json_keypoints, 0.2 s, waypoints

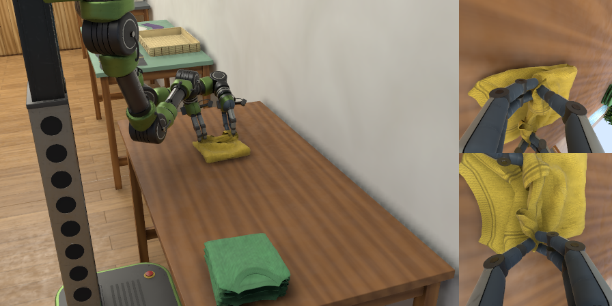R 416 153 51, 15 -40 -90, -4 -91 40, 0, tips 0 -8 145, 12 7 146, -12 7 147. L 545 151 53, 0 -53 -85, -1 -85 53, 0, tips 0 9 145, 12 -4 146, -12 -8 146. Base. Camera -49 -1675 876, 27 86 -43, 95 -31 -3
{"right": {"points": [397.7, 201.0, 159.8, 416.1, 161.8, 47.4, 415.4, 143.5, 55.4], "thumb": [0.0, -8.3, 144.5], "index": [11.5, 7.4, 145.7], "middle": [-11.5, 7.1, 147.2]}, "left": {"points": [545.4, 214.3, 154.5, 545.2, 142.2, 58.1, 545.3, 159.1, 47.5], "thumb": [0.0, 8.7, 145.5], "index": [11.5, -4.1, 146.0], "middle": [-11.5, -8.0, 146.4]}, "base": [0.0, 0.0, 0.000]}

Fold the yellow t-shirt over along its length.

{"right": {"points": [397.8, 203.7, 159.0, 416.2, 164.5, 46.7, 415.5, 146.2, 54.7], "thumb": [0.0, 6.7, 137.9], "index": [11.5, -2.8, 141.2], "middle": [-11.5, -7.7, 140.9]}, "left": {"points": [545.6, 219.2, 153.6, 545.4, 147.1, 57.2, 545.5, 164.1, 46.6], "thumb": [0.0, -8.2, 136.3], "index": [11.5, 7.7, 140.2], "middle": [-11.5, 6.0, 140.1]}, "base": [-0.3, -0.6, 0.000]}
